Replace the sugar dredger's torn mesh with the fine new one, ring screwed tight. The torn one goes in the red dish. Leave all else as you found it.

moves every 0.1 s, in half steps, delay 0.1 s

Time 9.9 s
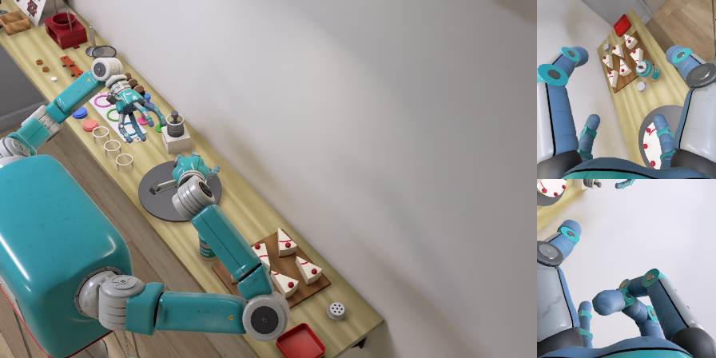C546 R466768524488533594535413535031t500437623i486500592m500481573r426500623e514786427 L428809590557552436424504435099t500558625i555500625m500445625r445500625e344827613

R499498497515462395500 L526532485534512508500t500484500i478500499m500522499r522500499
R498498499515464395500 L526532485533514510500t500498499i501500499m500499499r499500499
R501504507511472413500 L526534485533514510500t500503499
R507520520506486450500 L526534485533514510500
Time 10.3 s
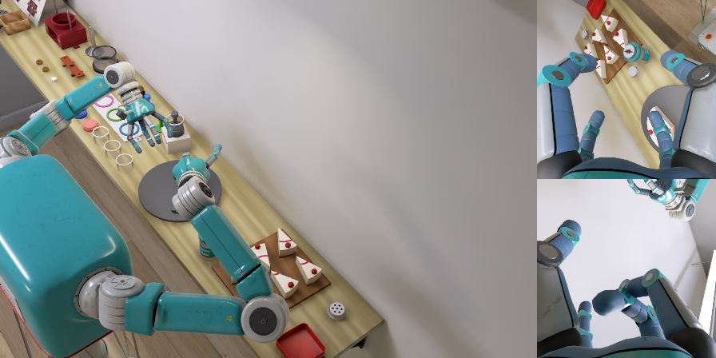C546 R466768524488533594455414524031t500437623i486500592m500481573r426500623e513784425 L434817587547570447418514444084t500551624i546500624m500454624r454500624e351822615

R513538536500496474500 L527534483530516511500t500503500
R518556549499502478500 L526532485530516511500i502500500m500498500r498500500
R519570556498502473500 L525534487529516513500
R518578555497502471500 L523534486529516513500
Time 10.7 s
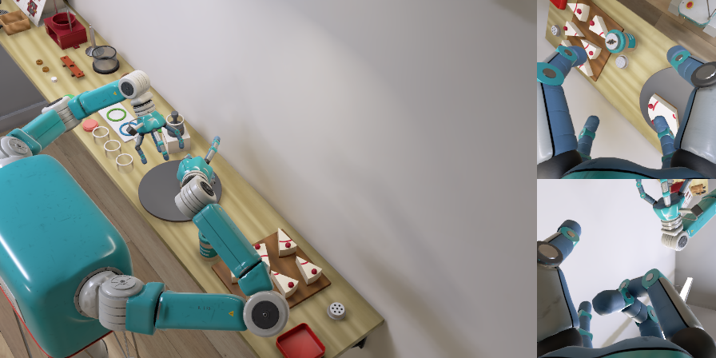C546 R469776532492535593431431520031t500437623i486500592m500481573r426500623e514787430 L439825584536585460411518459102t500558623i557500623m500443623r443500623e360818615

R515584552498502469500 L524534484529518514500
R511590546497502466500 L524536484529520514500e546470494
R508594538495502465500 L523538486526520516500e541462496
R504594530493502465500 L521538487526518516500e542460494
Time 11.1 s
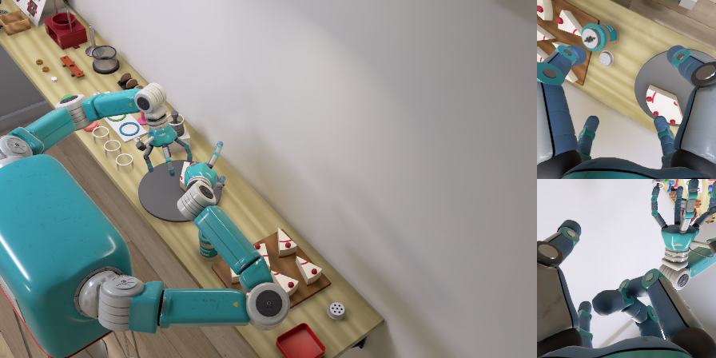C546 R473795543501537593417449522031t500437623i486500592m500481573r426500623e514797440 L445834582522595476404515475103t500558623i558500623m500442623r442500623e371814614

R499596522492502464500 L519538486526518516500e544470489
R495596511492502464500 L516538489523518517500e544478484
R492596503492502464500 L510534491520518515500e536474487
R487596499491500466500 L502530494516514513500e526480490
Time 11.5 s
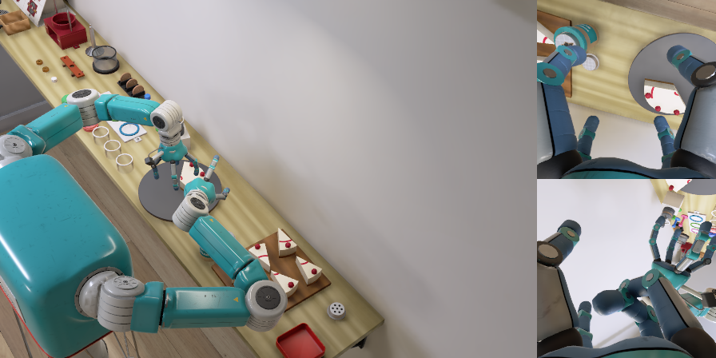C546 R474816549513541590407474525031t500437623i486500592m500481573r426500623e513807446 L449843580507599492401507491103t500558623i558500623m500442623r442500623e380807612

R483598493489500465500 L499518497511510509500
R480596485489500465500 L498506499
R478596480486500466500
R479596478486500466500
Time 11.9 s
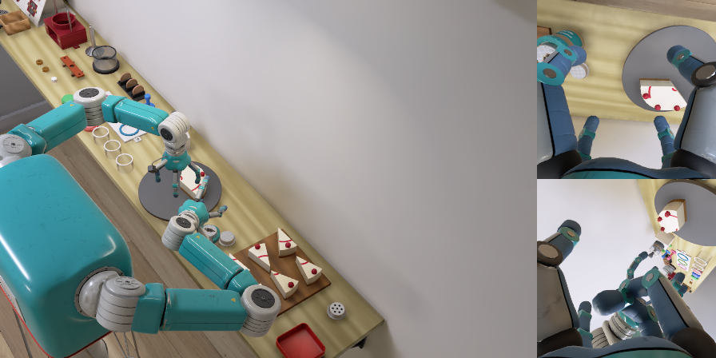C546 R471838547524543587403502526031t500437623i486500592m500481573r426500623e509819449 L449847580500600500400500499103t500558623i558500623m500442623r442500623e384804610

R478598475486500468500
R477598473484500467500e473548517
R477598473484500467500e472546519
R476598474483500469500e468548519
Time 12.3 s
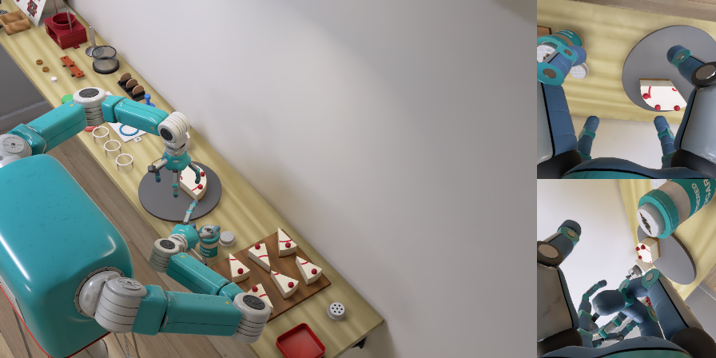C546 R467860542535545582407529524031t500437623i486500592m500481573r426500623e504830452 L449848580500600500400500499103t500558623i558500623m500442623r442500623e384804610

R480598476481500468500
R483594479480498470500
R488584486483498473500
R495568496485500478500
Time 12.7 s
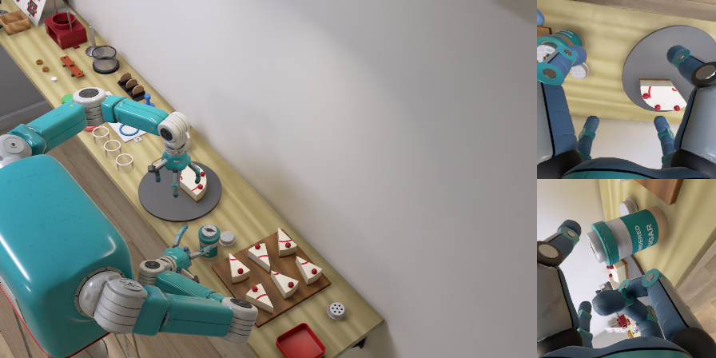C546 R463882537545546576417552518031t500437623i486500592m500481573r426500623e496840456 L449847580500600500400500499103t500558623i558500623m500442623r442500623e384804610

R499542502488500486500
R499518502
hold
hold
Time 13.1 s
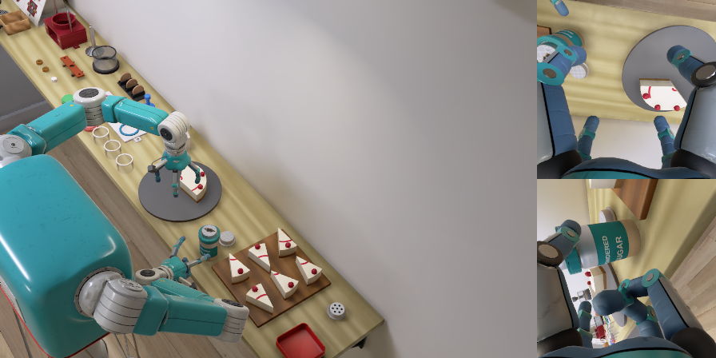C546 R463892537550547573423563513031t500437623i486500592m500481573r426500623e492844458 L449847580500600500400500499103t500558623i558500623m500442623r442500623e384804610

hold
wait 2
L497496497
hold
hold
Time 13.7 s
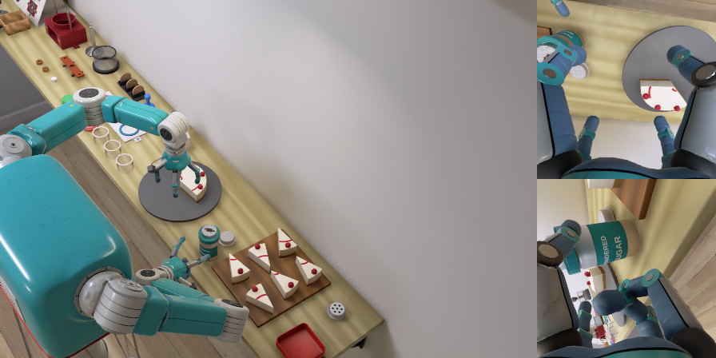C546 R462892537550547573423562513031t500437623i486500592m500481573r426500623e492844458 L449847579500600500400500499103t500558623i558500623m500442623r442500623e384804610

hold
R509510510
R519524526e497496512
R530532541501500498500e494496519
R534534547e491498520
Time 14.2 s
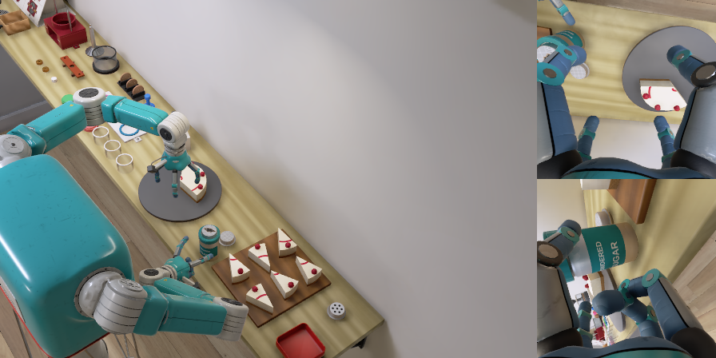C546 R465896540550547573423562513031t500437623i486500592m500481573r426500623e492844459 L449847579500600500400500499103t500558623i558500623m500442623r442500623e384804610

R531526544e494498519
R526514535
R518504523
R507500514
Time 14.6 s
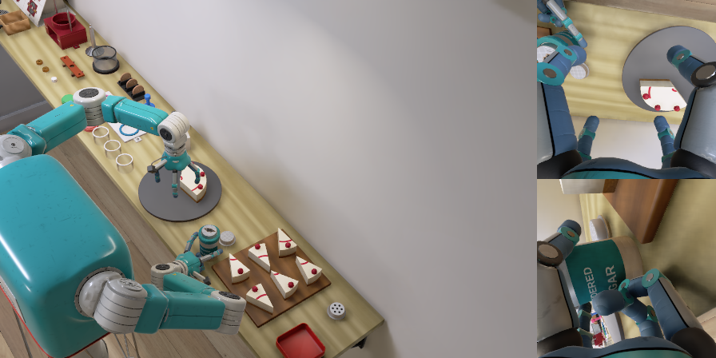C546 R472901549550546573423563513031t500437623i486500592m500481573r426500623e490844464 L449847579500600500400500499103t500558623i558500623m500442623r442500623e384804610

hold
R500498500
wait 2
Rt500509500r503500500
Rt500517500r510500503
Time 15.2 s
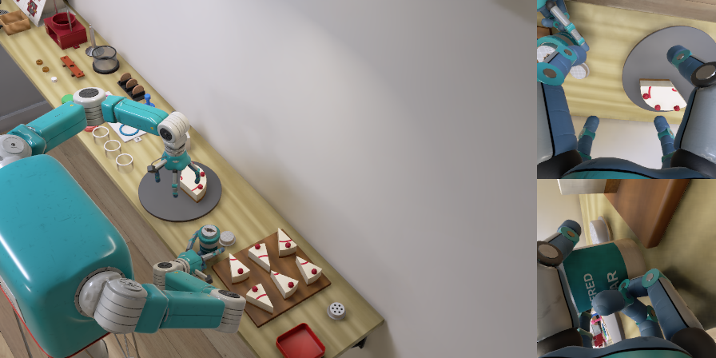C546 R473901551550547573423563513031t500437623i486500592m500481573r426500623e490843465 L449847579500600500400500499103t500558623i558500623m500442623r442500623e384804610

Rr522500506
Rr522500505
Rr520500503
Rr514500500
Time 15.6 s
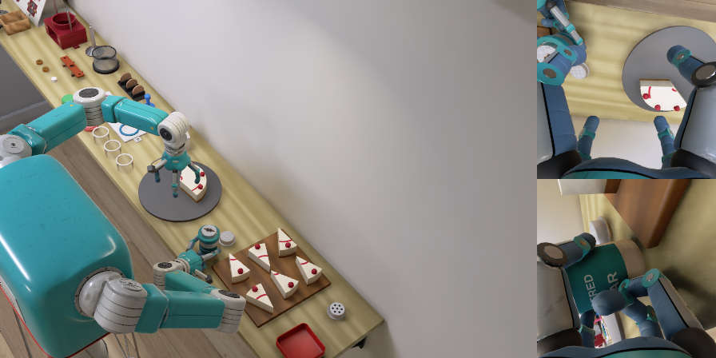C546 R473901551550547573423563513015t500453624i486500592m500481573r444500628e490843464 L449847579500600500400500499103t500558623i558500623m500442623r442500623e384804610

Rt500504499r517500500
Rr521500500
Ri497500489r522500499
Rr522500499
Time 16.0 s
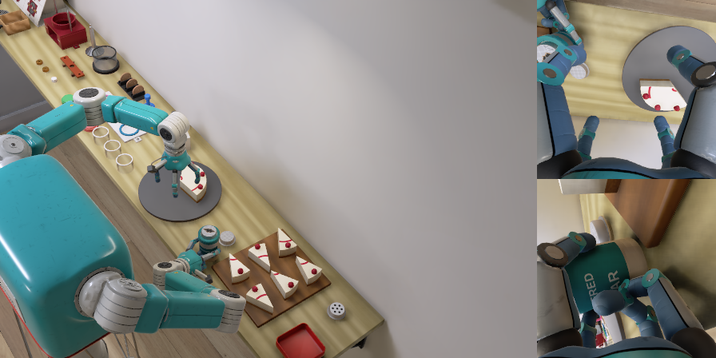C546 R473901551550546573423563513015t500452623i486500592m500481573r449500628e490843464 L449847579500600500400500499103t500558623i558500623m500442623r442500623e384804610

Rt500506499r520500499
Ri497500489
R498498499
R497492501 L502502496500502500500
R493488506 L504508495500506500500
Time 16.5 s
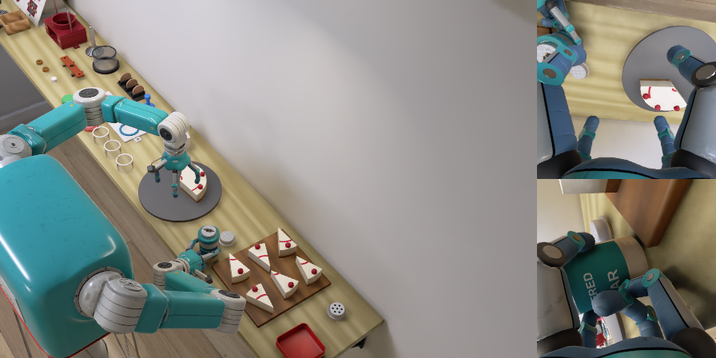C546 R473901551550546573423563513016t500451623i486500591m500481572r451500628e490843464 L449847579500600500400500499103t500558623i558500623m500442623r442500623e384804610

R485486515500494500500 L508514492500508500500
R476486526500486500500 L510520491500510500500
R468488534501480498500 L512524488500512500500
R461492540501476498500 L514528487500516500500
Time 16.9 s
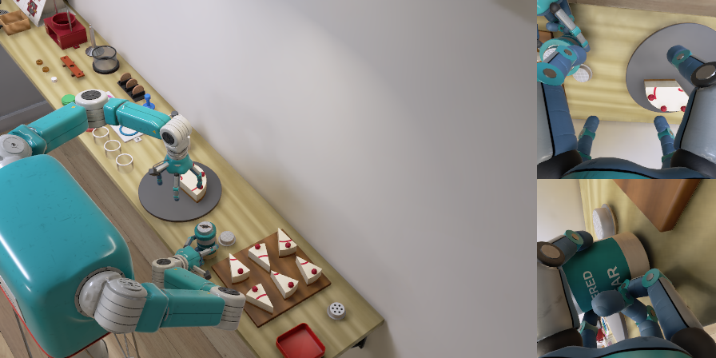C546 R470899554547547575422562509018t500449623i486500591m500481572r454500628e490842467 L451851578500600500400500504103t500558623i558500623m500442623r442500623e386806609

R458494543500476500500 L517534486500518500500
R461498540500478500500 L520540485502520501500
R466502533500484500500 L523546482500522500500
R476504526500490500500 L524554480500524500500
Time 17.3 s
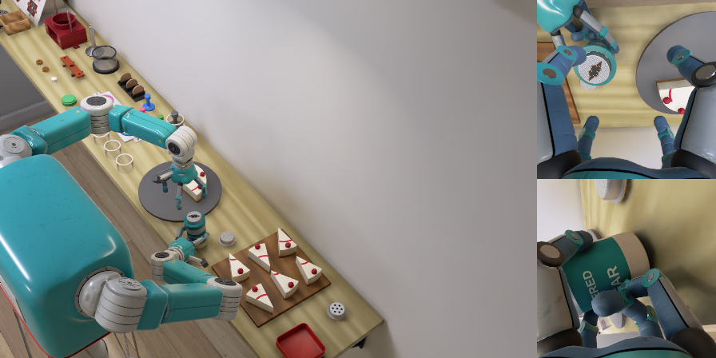C546 R461899563533547582422563496018t500449623i486500591m500481572r454500628e488841472 L455858576500600500402500517103t500558623i558500623m500442623r442500623e389809606

R485504515 L519558482501520498500
R494504504e492500508 L512554488501514498500
R496502498e497500503 L505530493
Re499502502 L501508498
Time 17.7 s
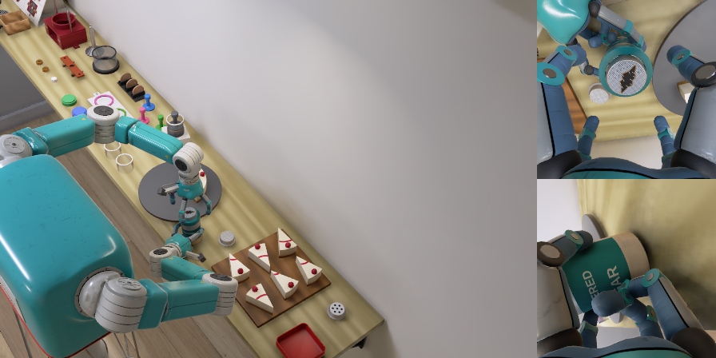C546 R458900567530547583422563492018t500449623i486500591m500481572r454500628e485841475 L459871572500600500405500531103t500558623i558500623m500442623r442500623e393814601

R499500497500500500500
hold
hold
hold
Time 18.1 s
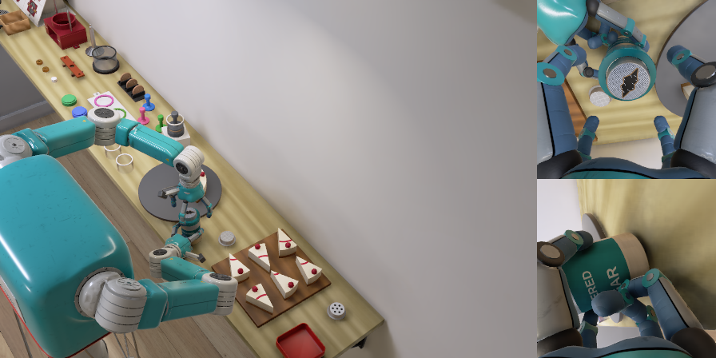C546 R458901567529546584422563493018t500449623i486500591m500481572r454500628e485841475 L459872572500600500405500532103t500558623i558500623m500442623r442500623e393815601

Rt500492500r490500500
Rt500488500r489500500
Rt500489499r487500499
R498498499t500493500i497500489r485500497
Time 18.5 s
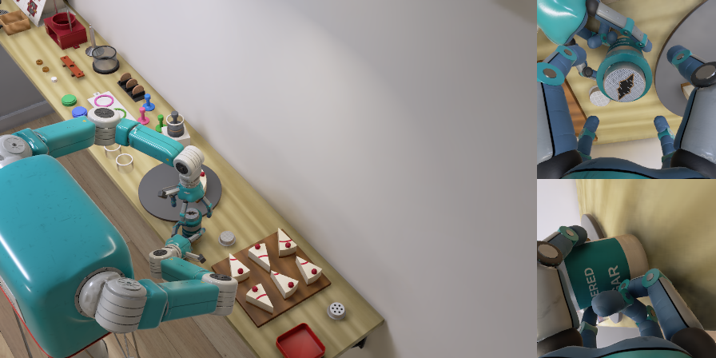C546 R458901567530547583422563493027t500441623i486500591m500481572r445500628e485841475 L459872572500600500405500532103t500558623i558500623m500442623r442500623e393815601

Rt500499501r484500495
Rt500500501r487500496
Rr492500497
hold
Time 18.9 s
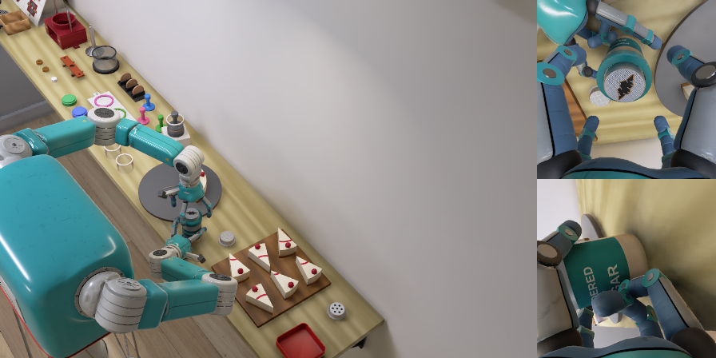C546 R458901567530547583422563493030t500437623i486500591m500481572r429500624e485841475 L459872572500600500405500532103t500558623i558500623m500442623r442500623e393815601

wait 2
R502498496 L497514497500498500500
R504498495 L498528495
R504498495 L499530493500496500500
L498520495
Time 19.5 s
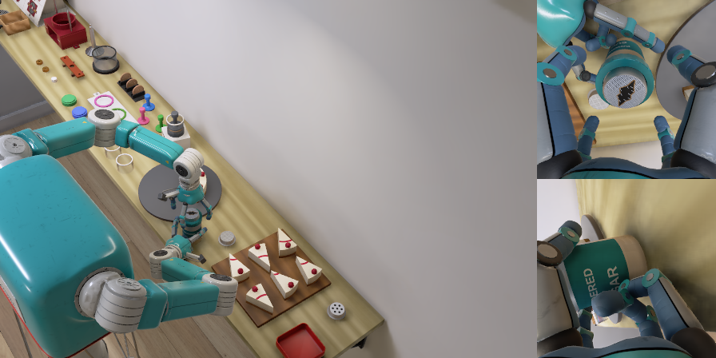C546 R458901567530547583422563493030t500438623i486500591m500481572r426500623e485841475 L459875572500600500405500531103t500558623i558500623m500442623r442500623e393817601

L497510497
Rt500499500
hold
hold
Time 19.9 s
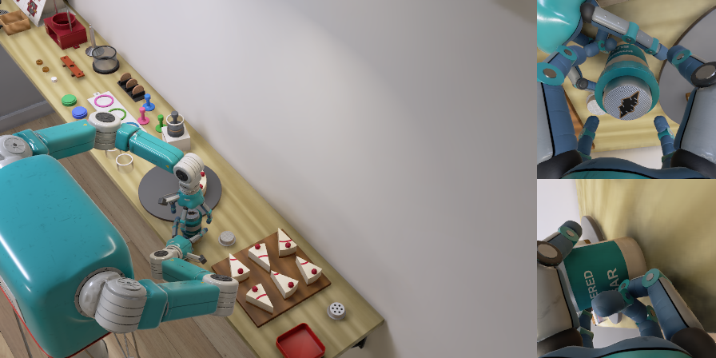C546 R459901566530547583422563493030t500437623i486500591m500481572r426500623e486841475 L459879571500600500404500530103t500558623i558500623m500442623r442500623e393818600

Rt500517500r501500499
Rt500517500r516500505
Rr522500506
Rr522500505
Rr515500502
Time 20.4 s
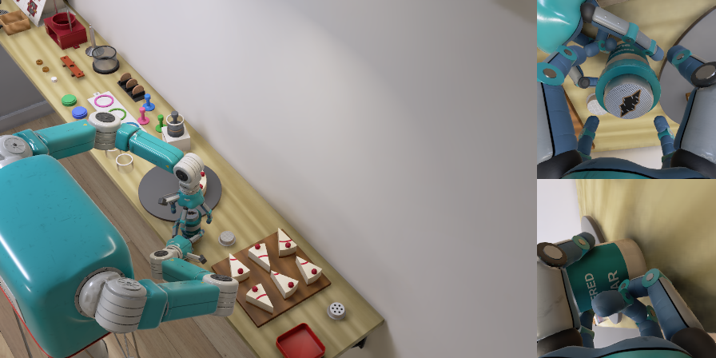C546 R459901566530547583422563493015t500453623i486500591m500481572r438500627e486841475 L459879571500600500404500530103t500558623i558500623m500442623r442500623e393818600

Rt500502499r512500500
Rt500505498r514500500
Rr517500500
Rr521500500
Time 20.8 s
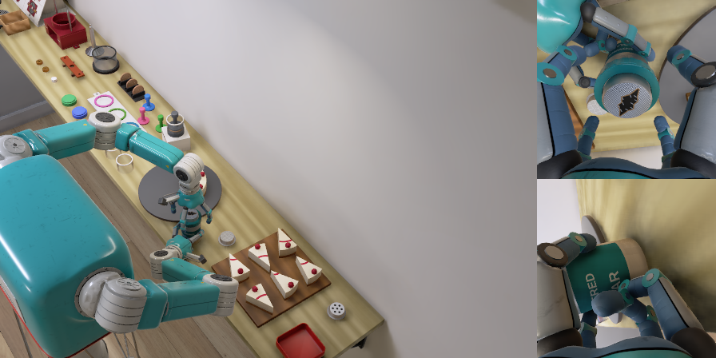C546 R459901566530547583422563493014t500453623i486500591m500481572r448500628e486841475 L459879571500600500404500530103t500558623i558500623m500442623r442500623e393818600

Rr523500499
Rr522500499
Rr520500499
Lt500494500i496500500m500504500r504500500
